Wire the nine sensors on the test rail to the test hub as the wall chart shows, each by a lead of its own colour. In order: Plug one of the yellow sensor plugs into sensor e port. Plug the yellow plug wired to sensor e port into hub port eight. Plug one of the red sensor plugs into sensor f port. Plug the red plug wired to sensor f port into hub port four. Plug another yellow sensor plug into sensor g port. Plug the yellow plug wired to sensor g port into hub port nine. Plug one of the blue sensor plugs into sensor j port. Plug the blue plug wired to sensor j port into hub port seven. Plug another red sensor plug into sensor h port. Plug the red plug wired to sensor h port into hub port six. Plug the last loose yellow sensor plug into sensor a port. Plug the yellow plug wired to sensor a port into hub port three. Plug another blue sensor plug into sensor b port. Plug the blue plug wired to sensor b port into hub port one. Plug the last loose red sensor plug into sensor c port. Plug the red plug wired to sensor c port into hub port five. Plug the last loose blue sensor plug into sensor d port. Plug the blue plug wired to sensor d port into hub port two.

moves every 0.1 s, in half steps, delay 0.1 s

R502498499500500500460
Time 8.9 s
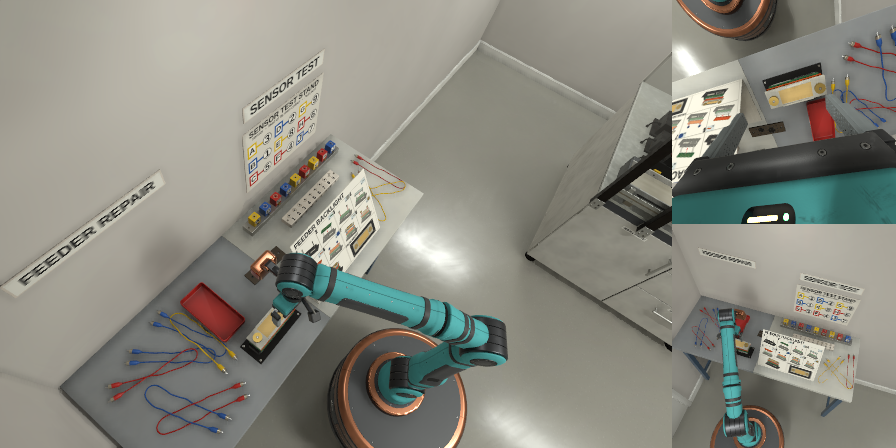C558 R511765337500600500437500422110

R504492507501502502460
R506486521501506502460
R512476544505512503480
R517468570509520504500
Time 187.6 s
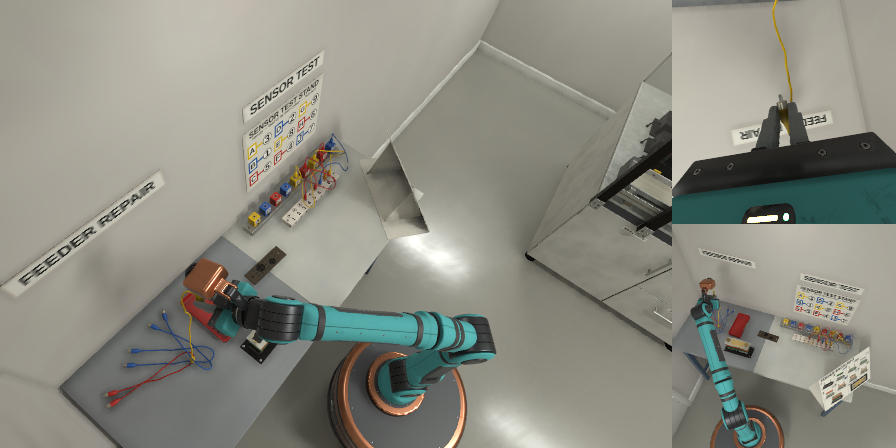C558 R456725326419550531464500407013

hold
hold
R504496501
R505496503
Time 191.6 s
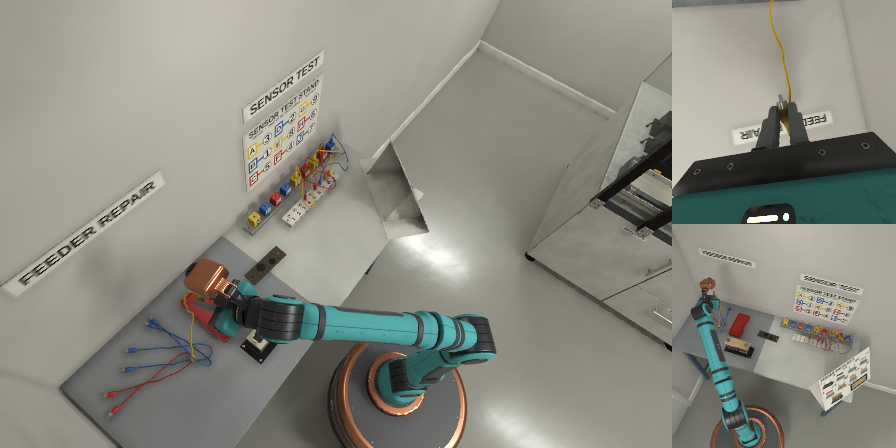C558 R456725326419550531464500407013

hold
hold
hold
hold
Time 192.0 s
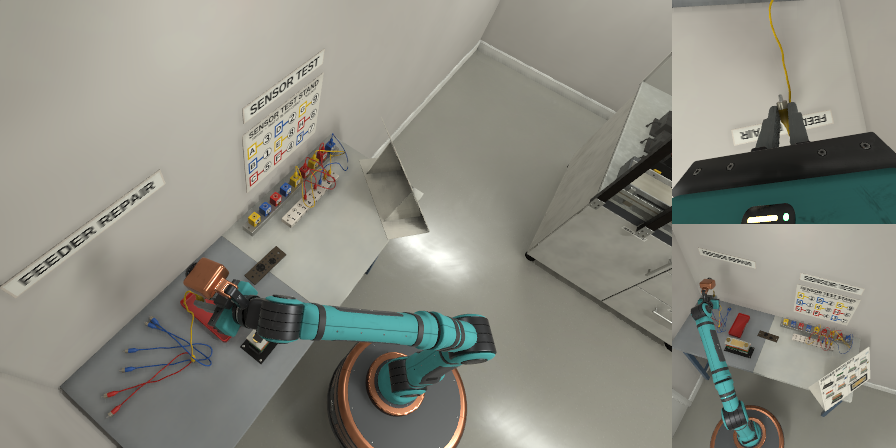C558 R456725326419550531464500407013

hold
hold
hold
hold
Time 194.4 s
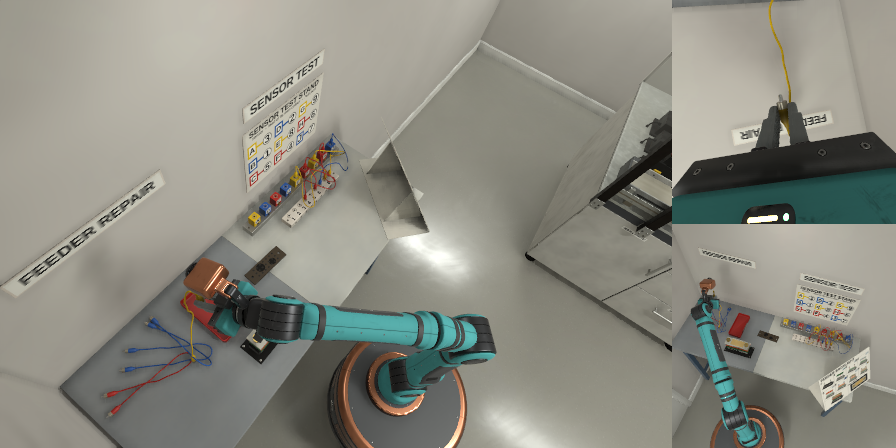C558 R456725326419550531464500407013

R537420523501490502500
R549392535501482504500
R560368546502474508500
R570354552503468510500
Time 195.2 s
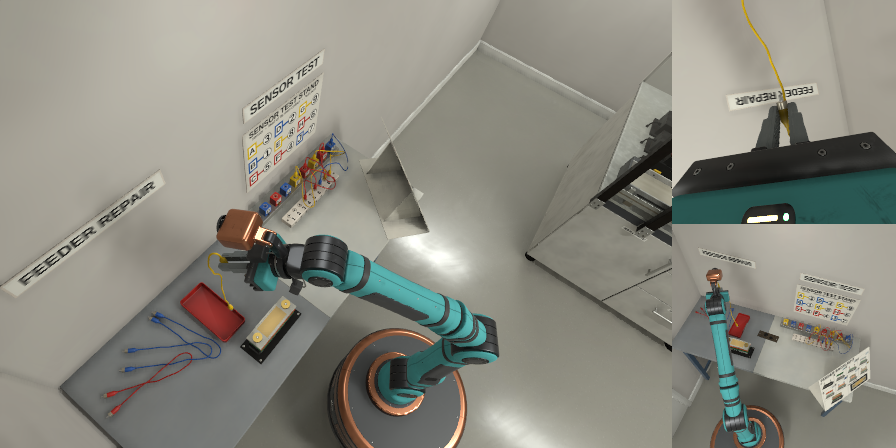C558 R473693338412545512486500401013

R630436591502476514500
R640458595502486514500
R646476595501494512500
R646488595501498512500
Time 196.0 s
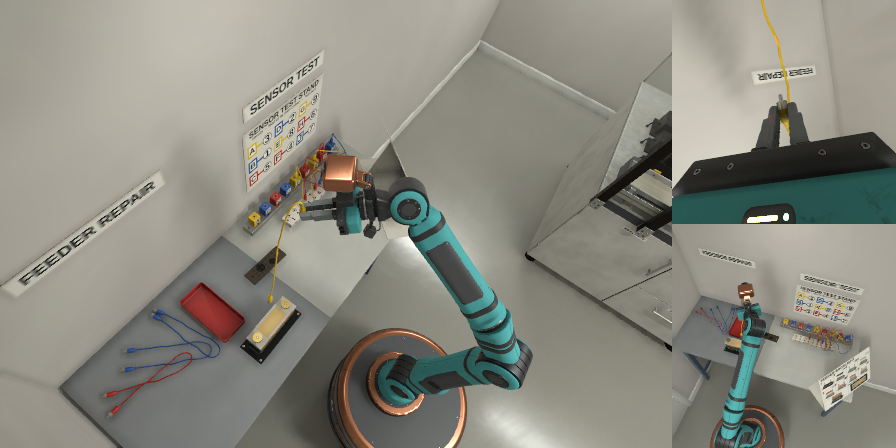C558 R513684366406533500500500400013

R627546586501502504500
R626570584
R624596583
R616622576
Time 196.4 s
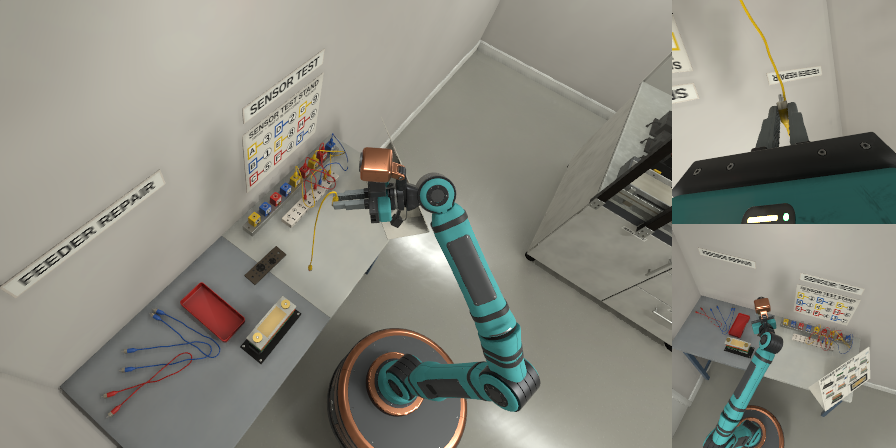C558 R529689377405530500500500400013

R606644571
R592654564
R576658558
R547654558
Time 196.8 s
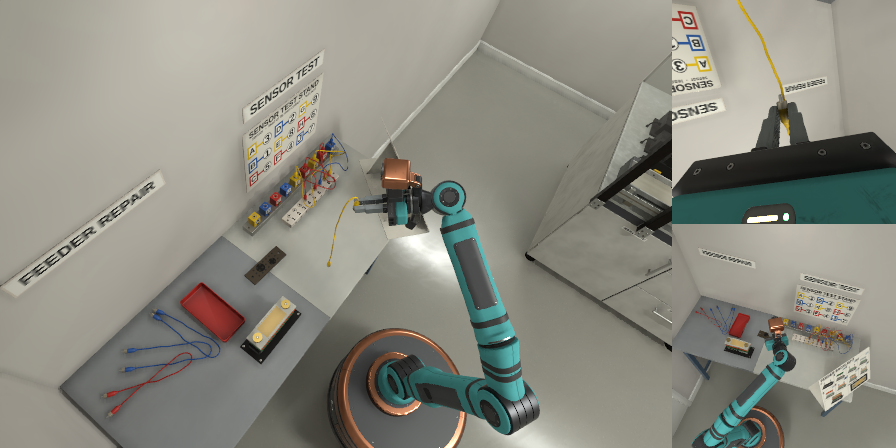C558 R546708388404529500500501400013

R516646560
R473632567
R433616574
R395600580
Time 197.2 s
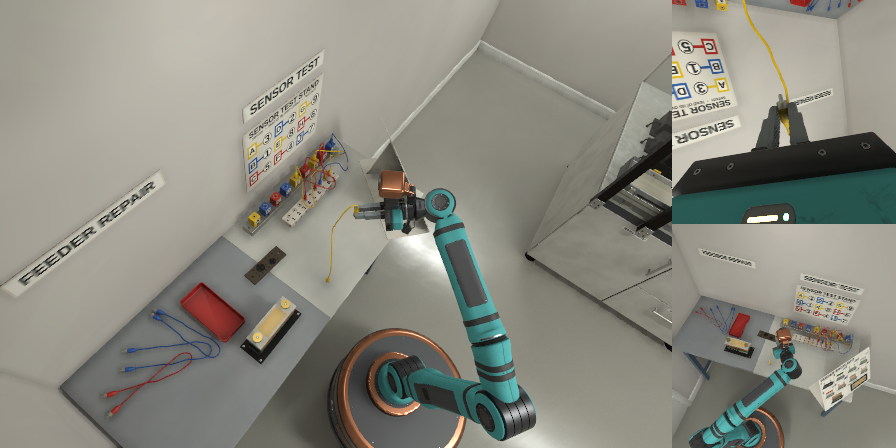C558 R549732399405530501500501400013

R369586581
R352576581
R344570581
R339570581
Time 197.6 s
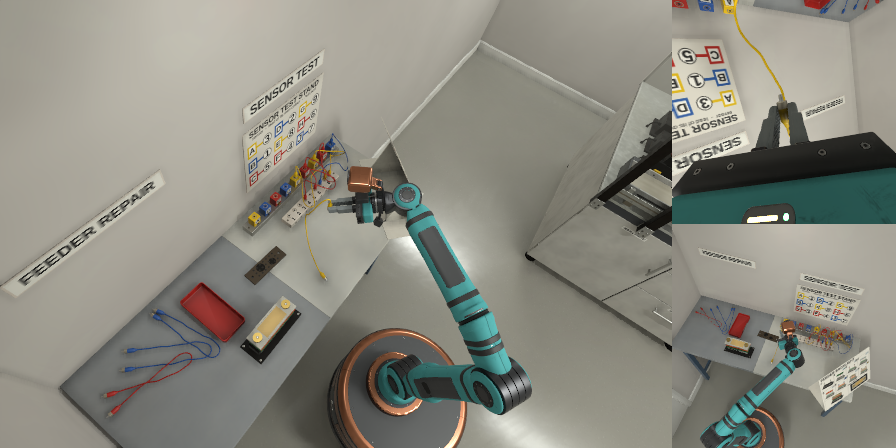C558 R530746412405531500500500400013

R339572579
R340578576
R344582575
R351588571
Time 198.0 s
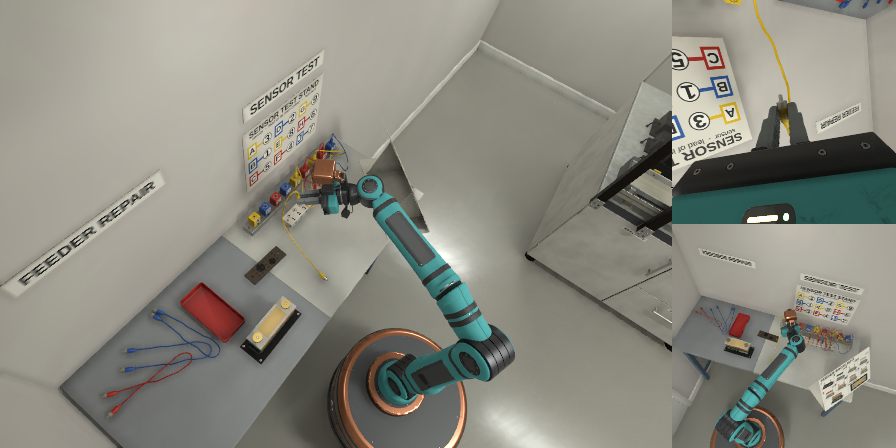C558 R506757424405531500500500400013

R359596567
R374604561
R388606553
R408612543
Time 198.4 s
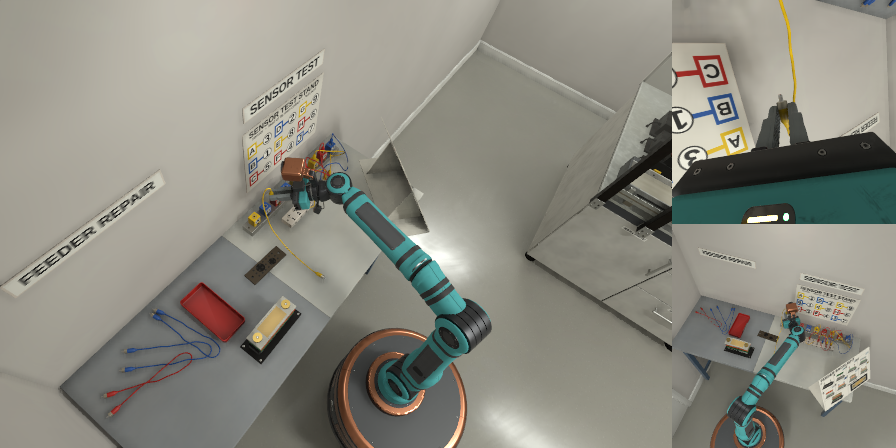C558 R485772435405531500500500400013

R426616534
R447616525
R465612516
R477600508
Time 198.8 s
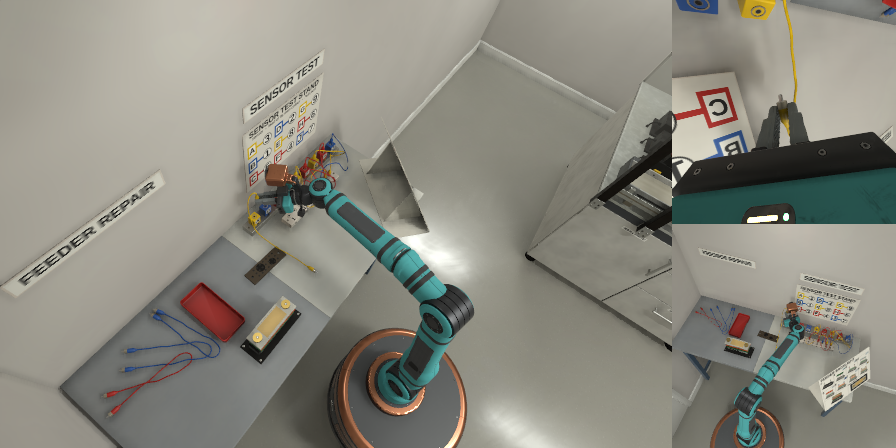C558 R474789440405531501500500400013

R489582505
R494558502
R500536500
R501516498
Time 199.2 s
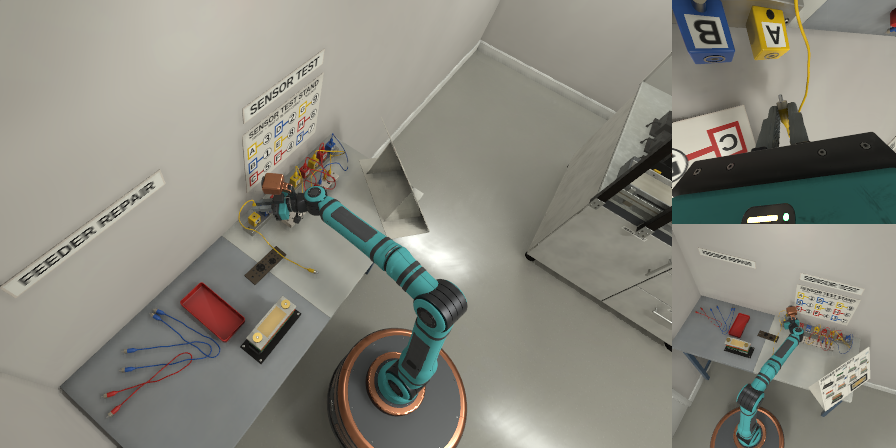C558 R472801441405531501499500400013

hold
hold
hold
hold
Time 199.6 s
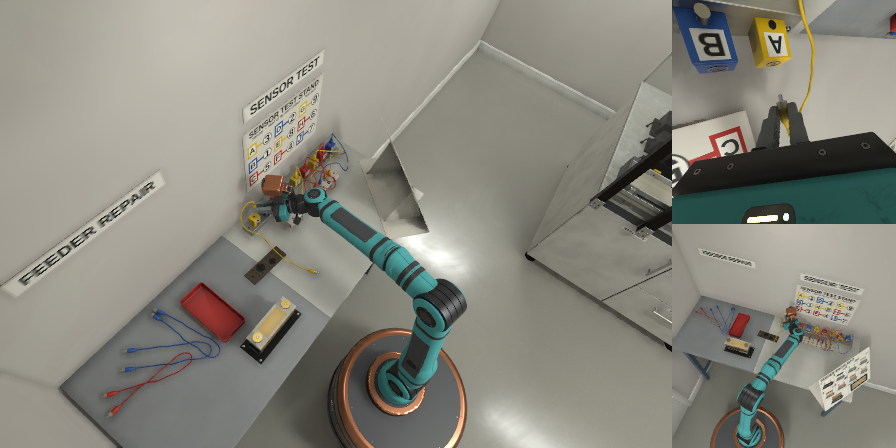C558 R472803441405531501499500400013

hold
hold
R499498496
hold
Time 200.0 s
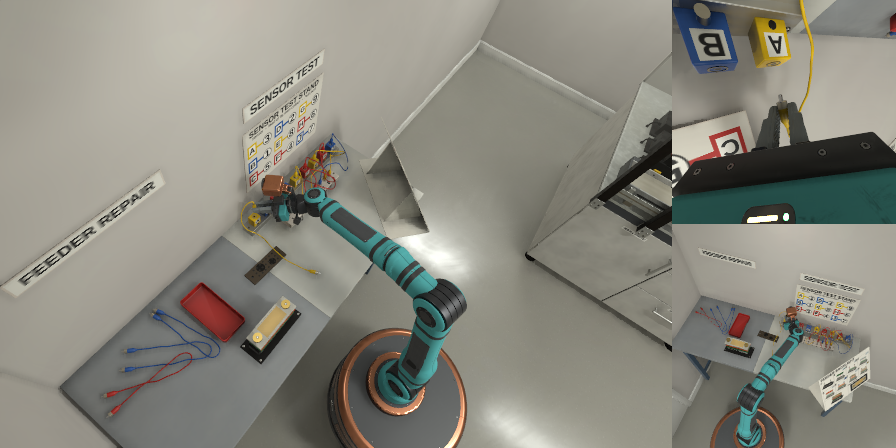C558 R472803441405531501499500400013

hold
hold
R499496498
hold
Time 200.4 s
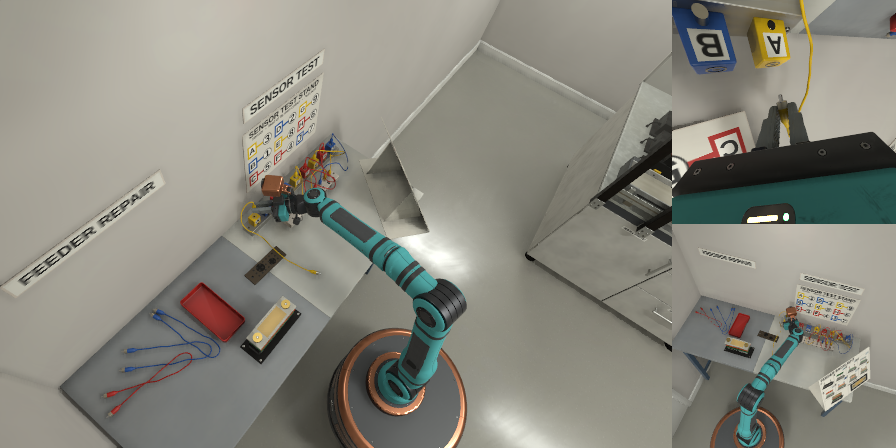C558 R472803441405531501500500400013

hold
hold
hold
hold
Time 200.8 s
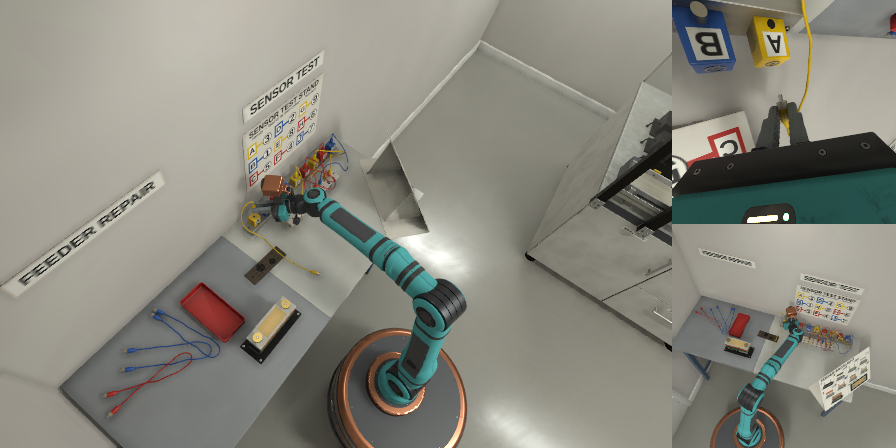C558 R471803441405531501500500400013

hold
hold
R499510498
R498524499
R498534499
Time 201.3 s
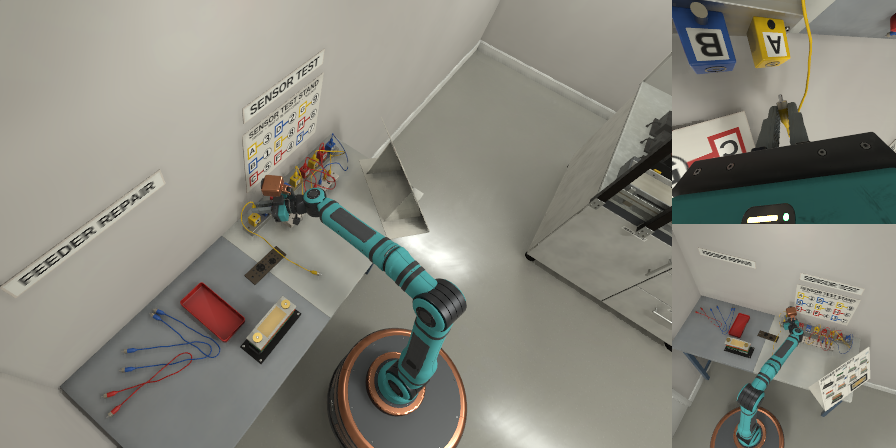C558 R471804441405531501499500400013

R498538501
R500534500
R502530499
R501524498
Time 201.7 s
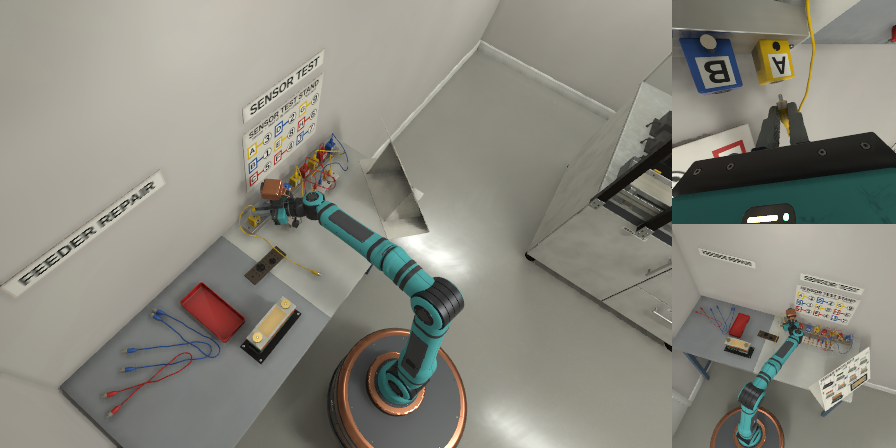C558 R471810441405531501500500400013

R501518498
R501514498
R501514498
R501514498
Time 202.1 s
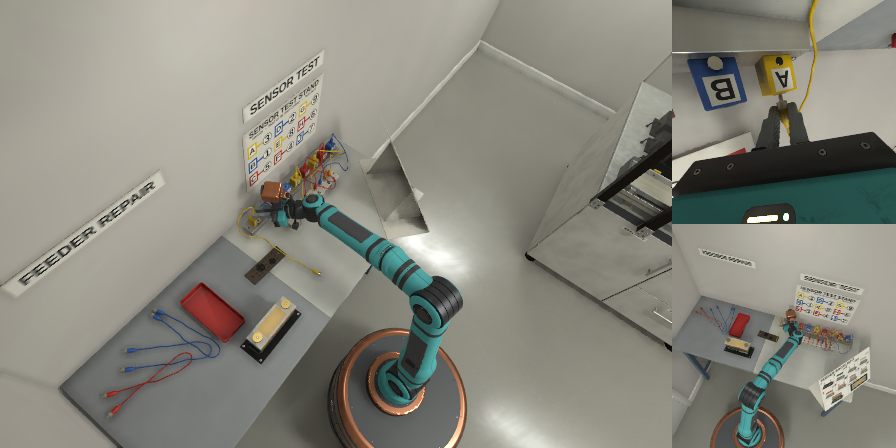C558 R471813441405531501500500400013

R501516498
R501518498
R501520498
R501520498
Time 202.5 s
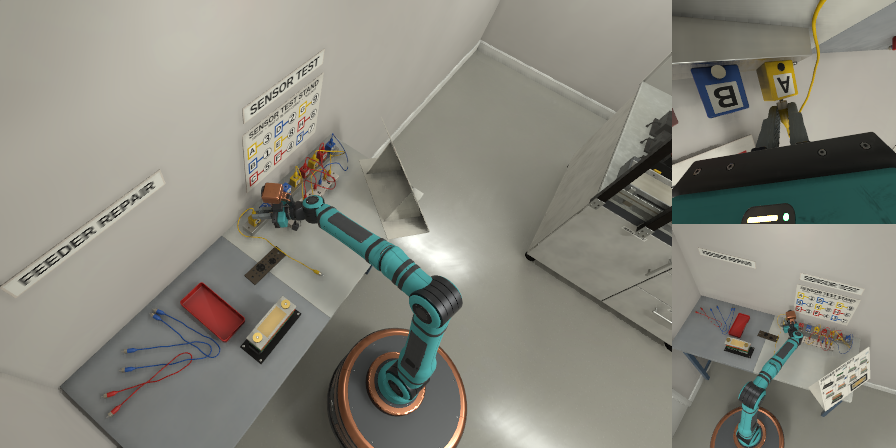C558 R471814441405530501499501400013

hold
hold
hold
hold
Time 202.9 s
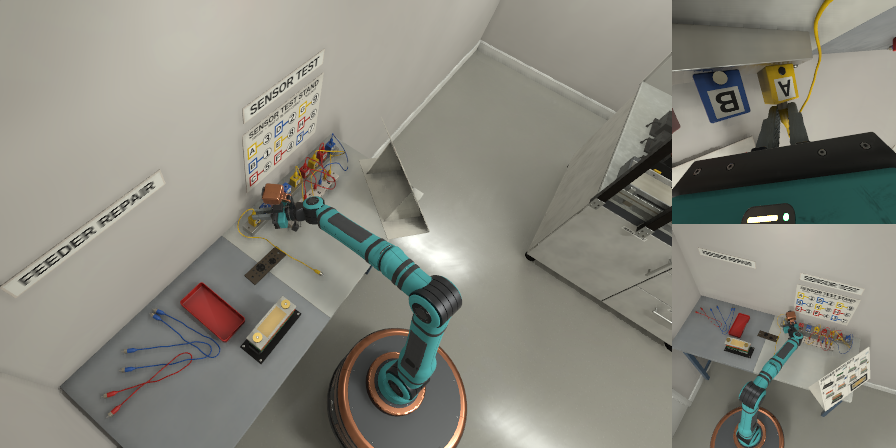C558 R471815441404529501499501400013

hold
hold
hold
R501504498498500494514
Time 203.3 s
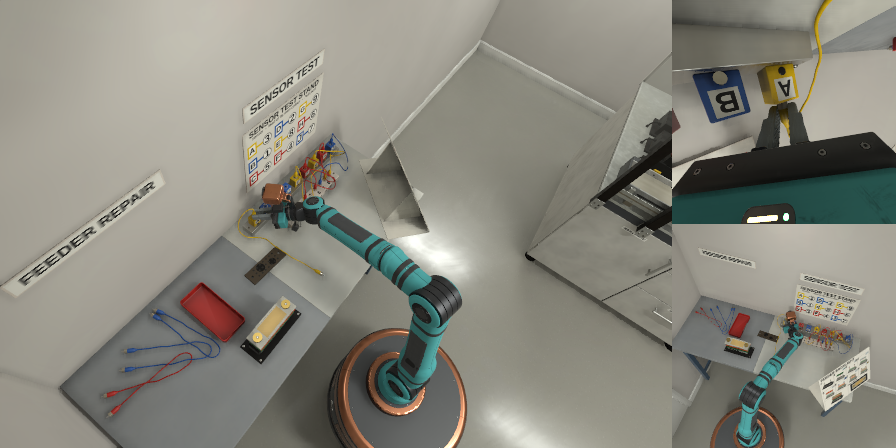C558 R471815441404529501499501400013

R501498498498500494508
R510486497
R520480497
R534472497502502499500
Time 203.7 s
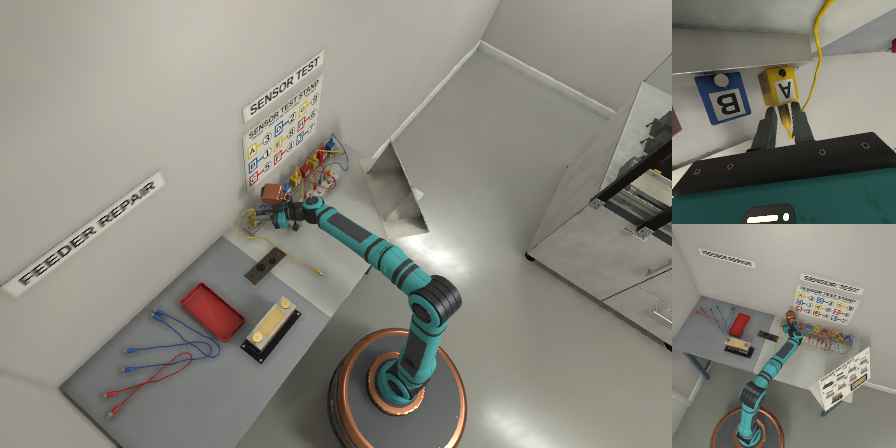C558 R471816441405531501499500400021

R547464498502502501500
R561444494503504503500
R569422488502500501500
R577410469495492491500
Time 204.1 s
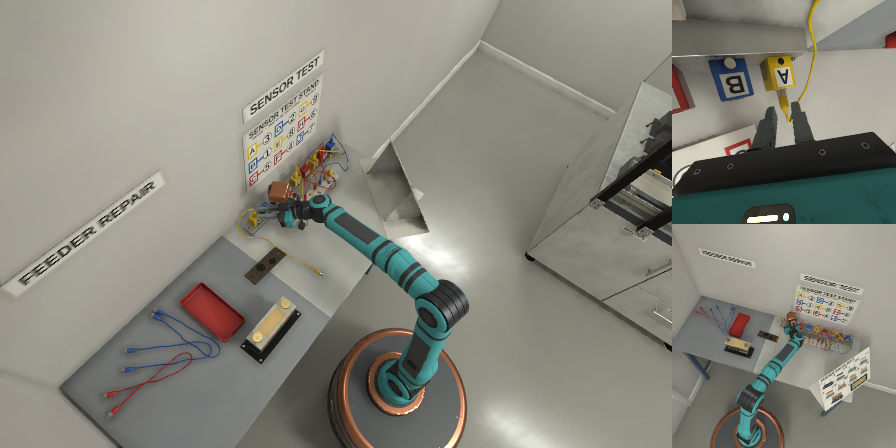C558 R478810441405530502498501400021

R580414450486482477523
R578436429476476459500
R582460420470476444500
R581486416470480434500
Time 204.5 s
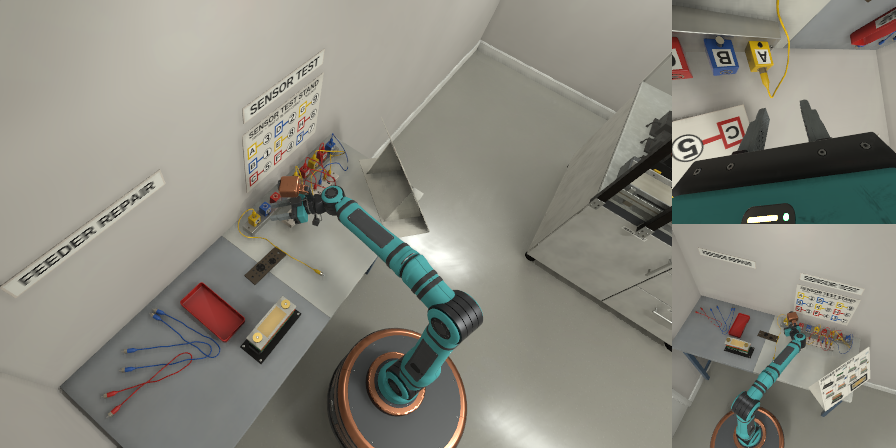C558 R488799435407537494505496400044

R581502418470488427500
R579514423473494424500
R576520428477500421500
R574526435481506420500
